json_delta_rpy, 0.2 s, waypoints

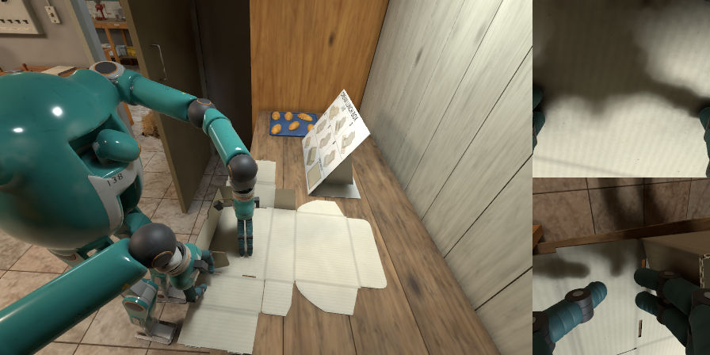R 440 -227 43, 13 29 -95, -3 96 29, 23, tips 0 -21 145, 12 19 147, -12 19 147. L 509 -50 16, -1 -1 -100, -20 98 -1, 126, tips 0 77 145, 12 -74 146, -12 -74 146. Base. Camera 614 -509 599, -8 78 -62, 99 11 2

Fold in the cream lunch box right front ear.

{"right": {"position": {"x": 14.3, "y": 31.9, "z": -1.4}, "rotation": {"roll": -2.3, "pitch": 9.0, "yaw": -0.1}, "grip": 0.19, "thumb": {"thumb_x": 0.0, "thumb_y": 0.2, "thumb_z": 0.2}, "index": {"index_x": 0.0, "index_y": 1.2, "index_z": 0.4}, "middle": {"middle_x": 0.0, "middle_y": 0.6, "middle_z": 0.2}}, "left": {"position": {"x": -0.3, "y": 0.4, "z": -12.2}, "rotation": {"roll": 0.6, "pitch": 0.4, "yaw": 0.0}, "grip": 0.95, "thumb": {"thumb_x": 0.0, "thumb_y": -7.9, "thumb_z": 3.0}, "index": {"index_x": 0.0, "index_y": 0.9, "index_z": 0.9}, "middle": {"middle_x": 0.0, "middle_y": 0.9, "middle_z": 1.1}}, "base": {"forward": -0.1, "left": 0.1, "turn_left": 0.0}}
